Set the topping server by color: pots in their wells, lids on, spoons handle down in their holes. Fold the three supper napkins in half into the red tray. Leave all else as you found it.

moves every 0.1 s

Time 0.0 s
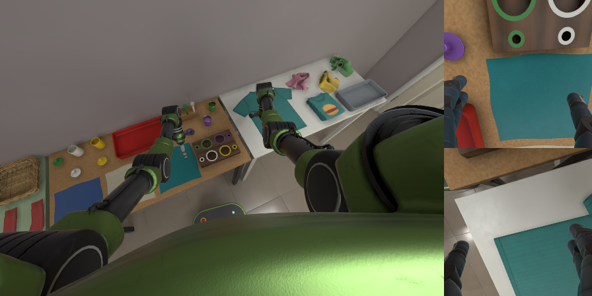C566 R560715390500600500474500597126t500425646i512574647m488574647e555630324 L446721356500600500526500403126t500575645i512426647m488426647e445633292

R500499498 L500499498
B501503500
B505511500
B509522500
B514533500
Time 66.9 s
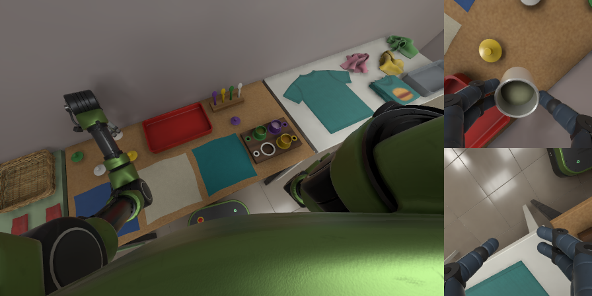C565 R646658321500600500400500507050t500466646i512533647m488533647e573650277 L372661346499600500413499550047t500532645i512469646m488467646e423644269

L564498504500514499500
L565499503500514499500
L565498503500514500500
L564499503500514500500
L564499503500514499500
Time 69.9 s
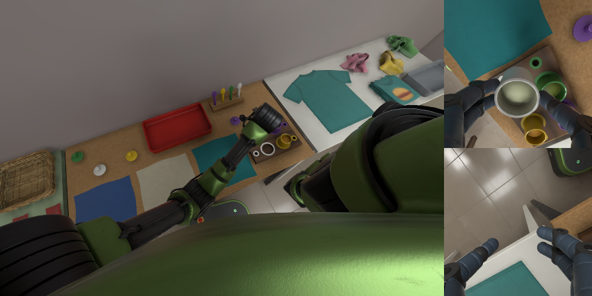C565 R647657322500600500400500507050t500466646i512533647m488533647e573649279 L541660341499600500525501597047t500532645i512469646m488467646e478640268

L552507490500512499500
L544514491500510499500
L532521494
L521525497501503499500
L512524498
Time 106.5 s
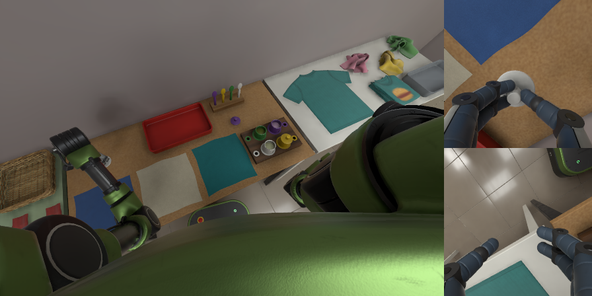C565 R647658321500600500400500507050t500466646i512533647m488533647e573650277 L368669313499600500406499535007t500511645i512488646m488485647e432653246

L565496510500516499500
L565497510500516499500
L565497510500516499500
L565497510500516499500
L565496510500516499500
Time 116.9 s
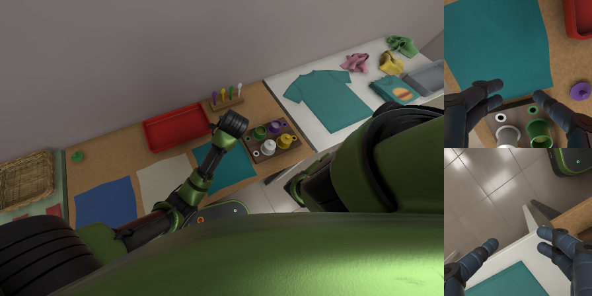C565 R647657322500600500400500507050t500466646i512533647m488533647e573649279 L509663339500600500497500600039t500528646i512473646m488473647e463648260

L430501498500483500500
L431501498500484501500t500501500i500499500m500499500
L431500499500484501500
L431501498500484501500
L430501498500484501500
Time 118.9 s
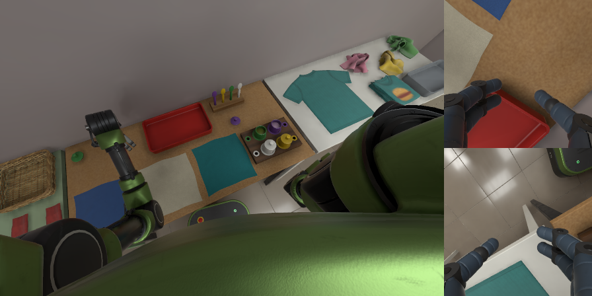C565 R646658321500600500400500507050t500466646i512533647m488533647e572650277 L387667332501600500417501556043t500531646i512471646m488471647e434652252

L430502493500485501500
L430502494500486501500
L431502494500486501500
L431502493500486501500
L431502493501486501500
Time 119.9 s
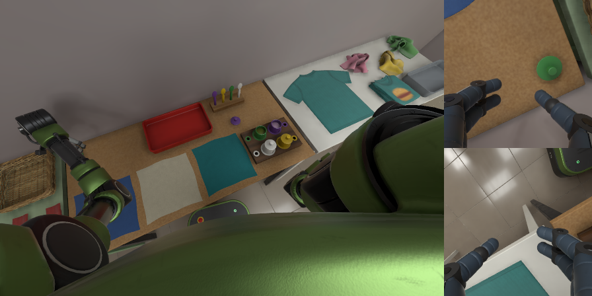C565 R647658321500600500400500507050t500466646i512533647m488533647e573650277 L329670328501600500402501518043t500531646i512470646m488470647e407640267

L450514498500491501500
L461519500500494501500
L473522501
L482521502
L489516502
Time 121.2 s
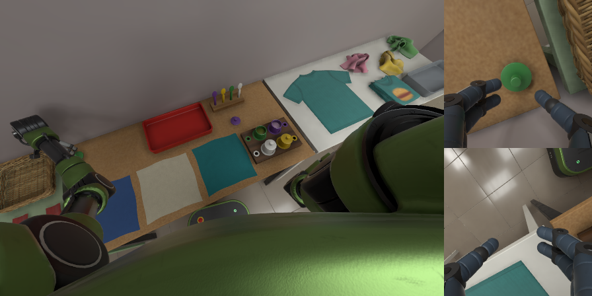C565 R647658321500600500400500507050t500466646i512533647m488533647e573650277 L313680328500600500401500511043t500531646i512470646m488470647e397632271

hold
hold
L501500499
hold
hold
hold
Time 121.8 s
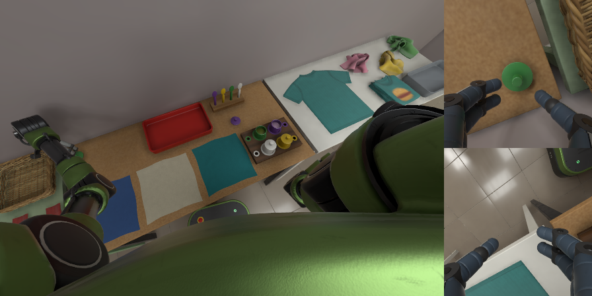C565 R647658321500600500400500507050t500466646i512533647m488533647e573650277 L314680328500600500401500511043t500531646i512470646m488470647e397632271

L500502498t500499500i500501500m500501500
L499506498i500500501
L499512497t500495499i500503500m500503500
L499515497t500497500m500503500
L499517497t500496499
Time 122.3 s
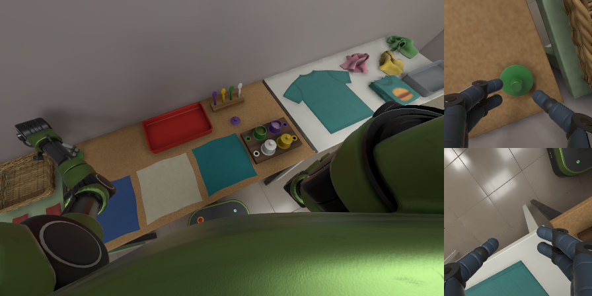C565 R647658321500600500400500507050t500466646i512533647m488533647e573650277 L313684328500600500401500511038t500528645i512472647m488472647e397633270

L499517498501500500500t500499500i500502500
L500515498m500501500
L500512499t500501500
L501507499
hold
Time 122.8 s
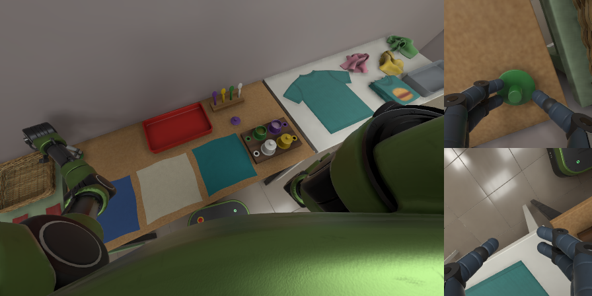C565 R647658321500600500400500507050t500466646i512533647m488533647e573650277 L313690327500600500401500511036t500527645i512474647m488474647e397633270

hold
Lt500496500i500504500m500504500
Li500505500m500505500
Lt500496500i500505500m500505500
L500500499t500496500i500505500m500505500
Lt500496500i500505500m500505500
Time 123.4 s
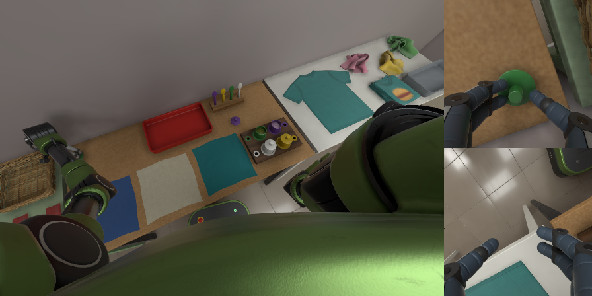C565 R647658321500600500400500507050t500466646i512533647m488533647e573650277 L313690327500600500401500511027t500523645i512479647m488479647e397633270

Lt500496500i500505500m500505500
Lt500496500i500505500m500505500
Lt500496500i500505500m500505500
Lt500496500i500505500m500505500
Lt500496500i500505500m500505500
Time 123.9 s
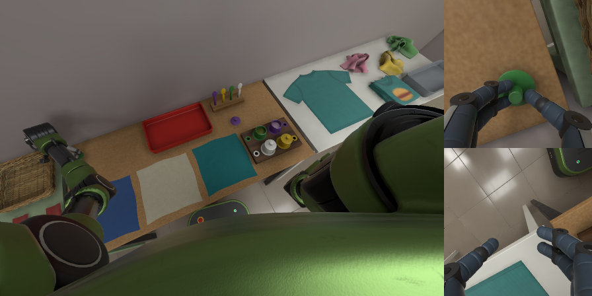C565 R647658321500600500400500507050t500466646i512533647m488533647e573650277 L313691327500600500401500511015t500517645i512485647m488485647e397633270

Lt500496500i500506500m500505500
Lt500498501i500506500m500506500
Lt500498499i500503499m500503499
Lt500494497i500505497m500505497
Lt500490495i500506496m500506496
hold
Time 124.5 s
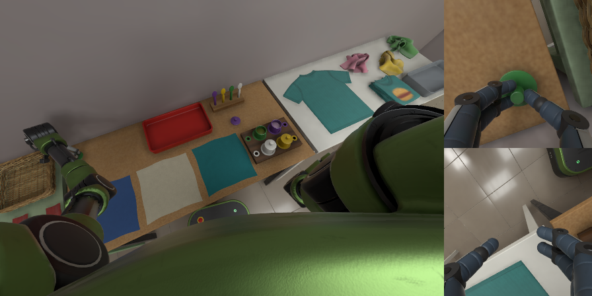C565 R647658321500600500400500507050t500466646i512533647m488533647e573650277 L313691327500600500401500511008t500515645i512490647m488489646e397633270

Li500507497m500507497
hold
hold
hold
L500496499
L500493499
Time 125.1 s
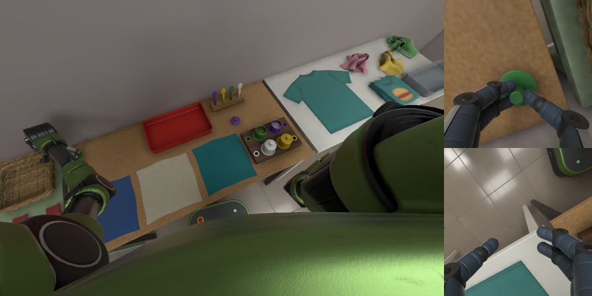C565 R647658321500600500400500507050t500466646i512533647m488533647e573650277 L313691327500600500401500511008t500514644i512489646m488489646e397633270

L501487499
L501483499
L502477499
L503471499
L506465499
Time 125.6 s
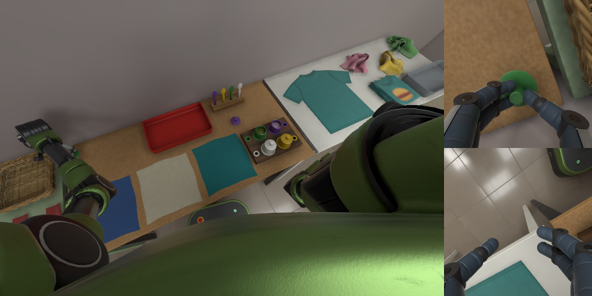C565 R647658321500600500400500507050t500466646i512533647m488533647e573650277 L314683327500600501401500511008t500514644i512489646m488489646e398633270

L513462500499502499500
L527466502499505499500
L541473504499508499500
L554483506500510500500
L560489507500512500500
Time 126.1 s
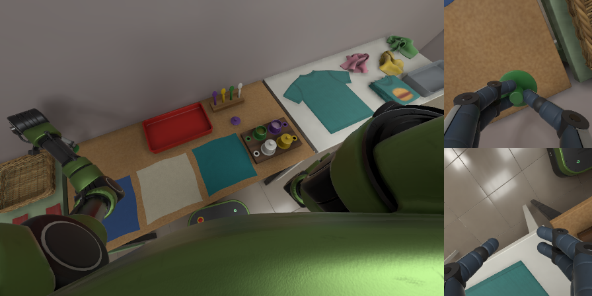C565 R647658321500600500400500507050t500466646i512533647m488533647e573650277 L323671328500600500401500517008t500514644i512489646m488489646e404637268

L564494508500513500500
L565496508500513499500
L565497508500513499500
L564497508500513499500
L565496508500513499500
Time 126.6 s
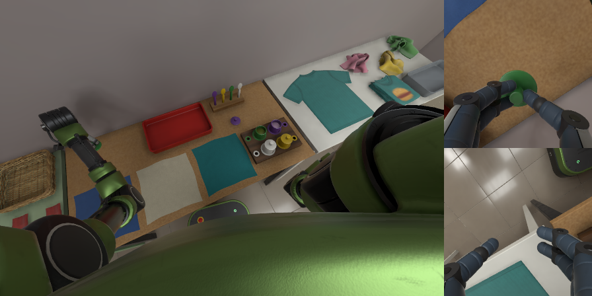C565 R646658321500600500400500507050t500466646i512533647m488533647e573650277 L353668332499600500407500537008t500514644i512489646m488489646e419646263

L565496509500513499500
L565496508500514499500
L564496508500514499500
L564496508500513499500
L564496508500513499500
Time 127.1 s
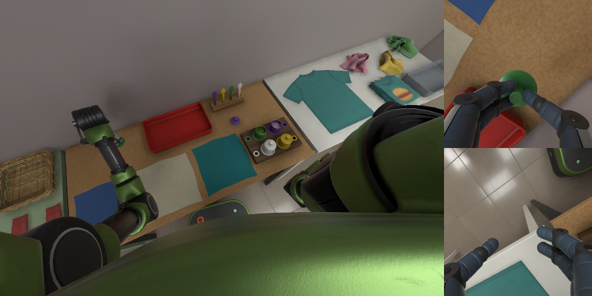C565 R646658321500600500400500507050t500466646i512533647m488533647e572650277 L380667337500600500416500555008t500514644i512489646m488489646e430650258

L564496508500513499500
L564496508500513499500
L564496508500513499500
L564496508500513499500
L564496508500513499500
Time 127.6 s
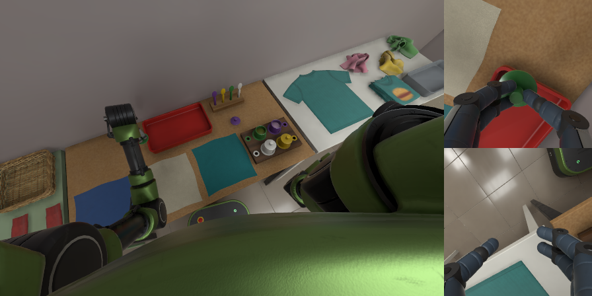C565 R647657322500600500400500507050t500466646i512533647m488533647e573649279 L406665342500600500427500568008t500514644i512489646m488489646e439651256

L564496508500513499500
L564496508500513499500
L564497508500514499500
L564497508500514499500
L564498508500514499500
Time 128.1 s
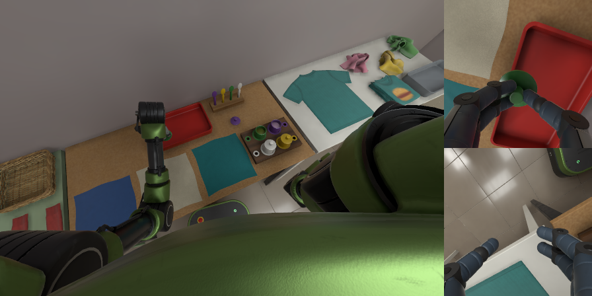C565 R647657322500600500400500507050t500466646i512533647m488533647e573649279 L437663346500600500443500582008t500514644i512489646m488489646e444651257

L564498507501513499500
L564498507501513499500
L564498507500513499500
L564498507500513500500
L564498507500513500500
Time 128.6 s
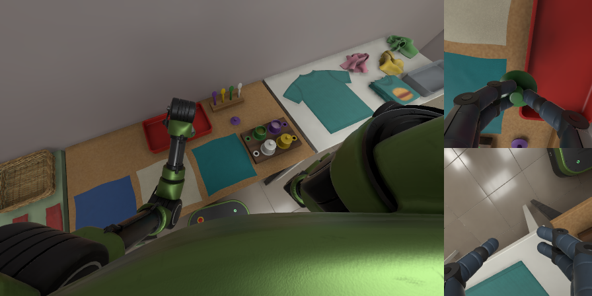C565 R647657322500600500400500507050t500466646i512533647m488533647e573649279 L464663350500600500461500592008t500514644i512489646m488489646e451649261

L564498507500514499500
L564498507500514499500
L564497507501514499500
L563498507501513499500
L564498506500513499500
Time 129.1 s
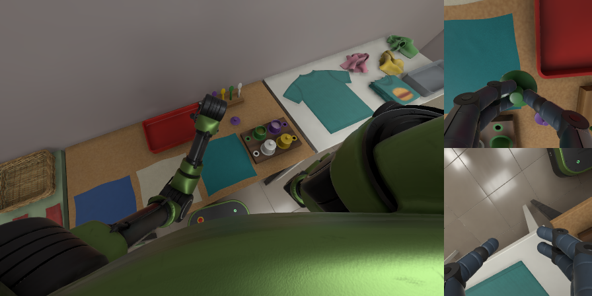C565 R647657322500600500400500507050t500466646i512533647m488533647e573649279 L492662353500600500480500598008t500514644i512489646m488489646e461646267

L564498506500513499500
L564497507500514499500
L564497507501514499500
L564497507501513499500
L562498506501513499500
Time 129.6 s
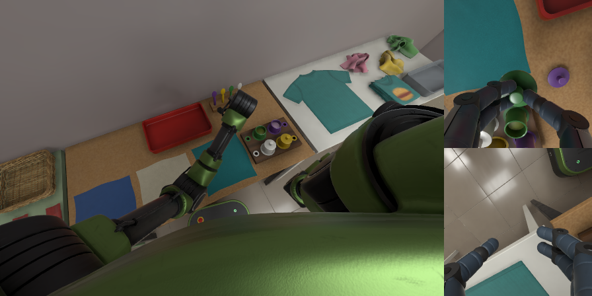C565 R647657322500600500400500507050t500466646i512533647m488533647e573649279 L517662356500600500498500600008t500514644i512489646m488489646e473639274

L559498506500512499500
L553498505500511499500
L547499505500510499500
L540503504501508499500
L533506503501506499500
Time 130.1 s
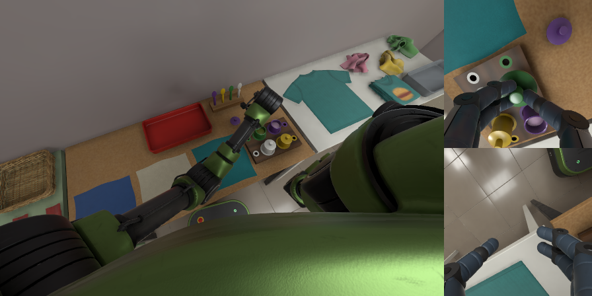C565 R647657322500600500400500507050t500466646i512533647m488533647e573649278 L540662359500600499514501599008t500514644i512489646m488489646e484630280

L525510502
L517511501500502500500
L510510500
L506508499
L502505499
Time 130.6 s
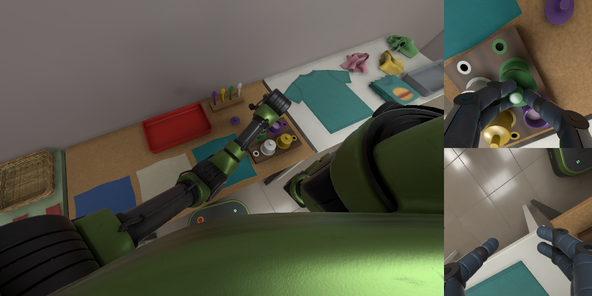C565 R647657322500600500400500507050t500466646i512533647m488533647e573649278 L550666360500600499519501598008t500514644i512489646m488489646e488627281

L501502499501500499500
hold
L499499499
hold
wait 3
L498498498
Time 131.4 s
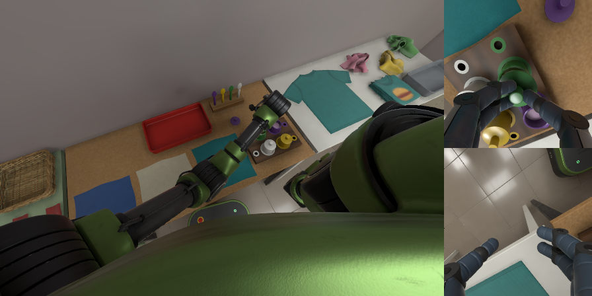C565 R647657322500600500400500507050t500466646i512533647m488533647e573649278 L550667360501600500519500598008t500514644i512489646m488489646e488627281

hold
hold
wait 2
L499500498
L498501495
L498502494
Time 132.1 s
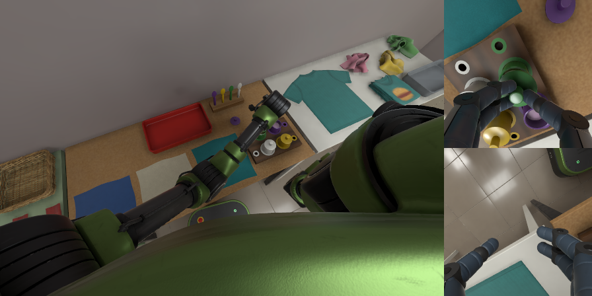C565 R647657322500600500400500507050t500466646i512533647m488533647e573649278 L550667360500600500519500598008t500514644i512489646m488489646e488628280

L498503495
L499504498
L500506499
L500507499
L499508499
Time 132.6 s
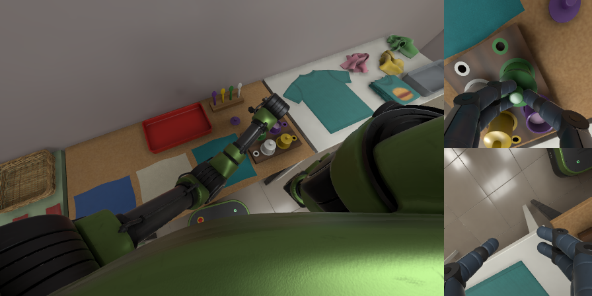C565 R647657322500600500400500507050t500466646i512533647m488533647e573649279 L550670359500600500519500598008t500514644i512489646m488489646e487629280

L499508499
L499508499
L499507499
L499506498
L499505499
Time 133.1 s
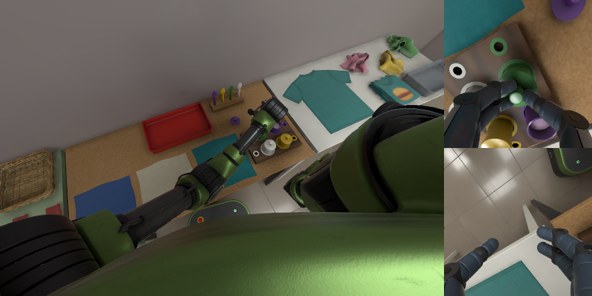C565 R647657322500600500400500507050t500466646i512533647m488533647e573649279 L550674359500600500519500598008t500514644i512489646m488489646e487629279

L499504499
hold
hold
L499502499
hold
L499501498
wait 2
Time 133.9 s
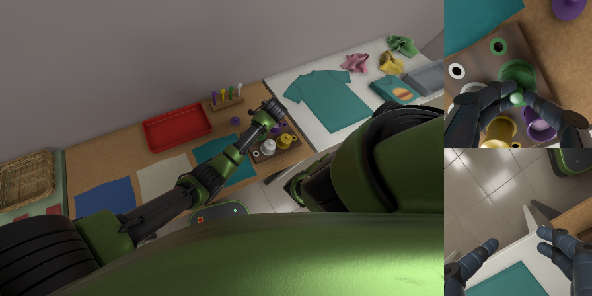C565 R647657323500600500400500507050t500466646i512533647m488533647e573649279 L550674359501600500519500598007t500514644i512490646m488489646e487629280

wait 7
L499498499
Lt500494498i500506498m500506498
Lt500498499i500502499m500502499
Lt500501500i500499500m500499500
Lt500502500i500498500m500498500
Lt500503500i500497500m500497500
Lt500504500i500496500m500496500
Lt500510500i500487500m500488500
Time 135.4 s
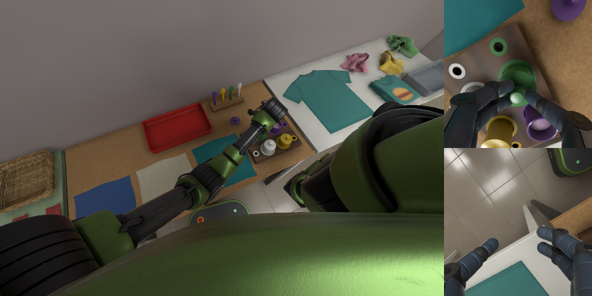C565 R647657322500600500400500507050t500466646i512533647m488533647e573649279 L550674359500600500519500598016t500518645i512486646m488485646e487629279

Lt500508500i500489500
hold
Lt500502500
hold
Lt500501501
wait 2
L499496498
L499492498i500499500
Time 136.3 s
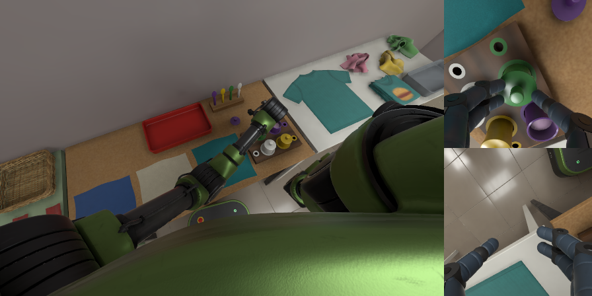C565 R647657322500600500400500507050t500466646i512533647m488533647e573649279 L550674359500600500519500598034t500526646i512475646m488475646e487629279

L500484498
L499477499t500501500i500498500m500499500
L492470497500499501500i500499500
L482468494500498501500t500502500i500498500m500498500
L466474490500496501500t500501500i500499500
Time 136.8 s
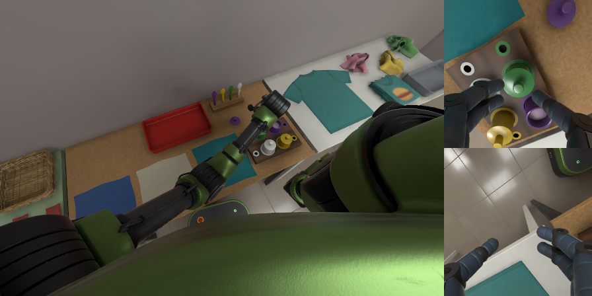C565 R647657322500600500400500507050t500466646i512533647m488533647e573649279 L548665359500600500518500598036t500527646i512474646m488474646e486629279

L453484485500494500500t500501500i500499500m500498500
R497499500 L444493482500492500500t500501500i500499500
R494499502500498500500 L440497481500491500500
R489499506500496500500 L439499482500491501500t500501500i500499500m500499500
R483499510500494500500 L439500482499491501500t500502500i500498500m500499500
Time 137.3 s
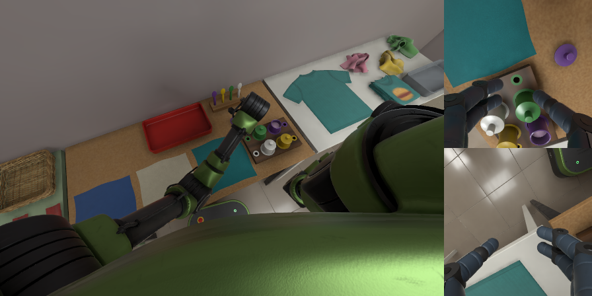C565 R645657323500600500400500505050t500466646i512533647m488533647e572649279 L525660352500600501507499600039t500529646i512472646m488472646e474639272

R476499514500492500500 L440500482499491501500
R470499518500489500500t500501500i500499500m500499500 L440499481499491500500i500498500m500498500
R462499522500486500500 L439499481500492500500
R456498526500484500500 L439500481500492500500t500501500
R451498530500483500500 L440500481500492501500i500499500
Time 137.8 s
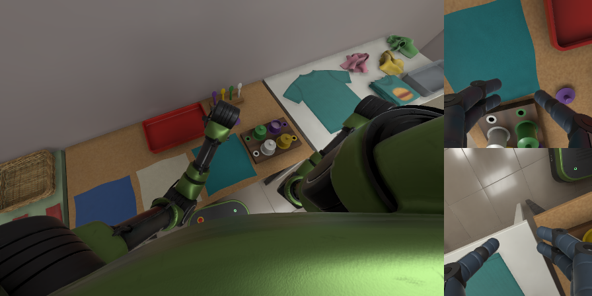C565 R632657332501600500401501489048t500466646i512532647m488532647e566651278 L500660345501600501495499600043t500530646i512470646m488470646e461647263

R448499532500481501500t500501500i500499500m500499500 L440500481499491501500t500502500i500499500m500499500
R446499533500481501500 L441499481499491501500
R445499533501480501500 L440499481500491501500i500498500m500498500
R445499531501481501500 L440500481500492501500
R444500530501481501500t500501500i500499500m500499500 L440500480500492501500t500501500
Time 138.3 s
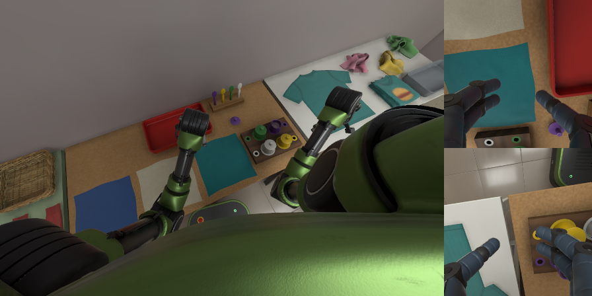C565 R610657346500600500408500461047t500467646i512531647m488531647e560652278 L475660337500600500482500598046t500532646i512469646m488469646e451651252

R443500528500482501500 L440500480500492500500
R442500527500482500500 L441499480500492500500t500501500i500499500m500499500
R441501525500482500500 L445499482500492501500t500501500
R441501524501482501500 L451499484500493501500
R441501523501483501500 L459500487500494501500
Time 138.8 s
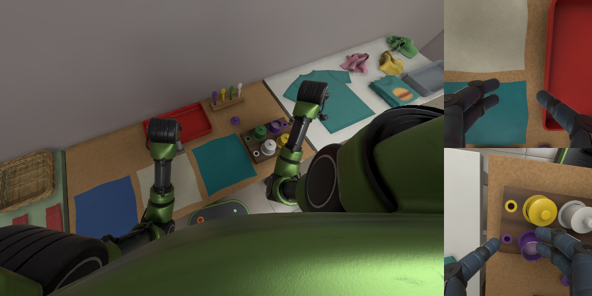C565 R587658355501600499420500440046t500468646i512531647m488531647e554652277 L452660329500600500472500596048t500533646i512468646m488468646e444654241

R441501523501483501500 L468500489t500501500i500499500m500499500
R440502522500483501500 L477499492500497500500
R440502522500483501500 L485499494
R440502522500483501500
R441501523501483501500 L497500498
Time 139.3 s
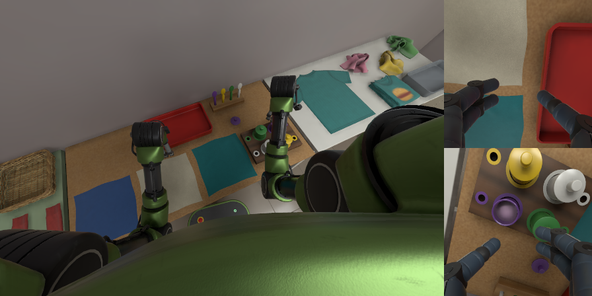C565 R560659367500600499439500421046t500468646i512531647m488531647e550652281 L440660325500600500467500594050t500534646i512467646m488467646e443654238

R441501523501483501500
R441502523501483501500t500501500i500499500
R441506522500483500500
R443512521500484500500
R449521518500486501500
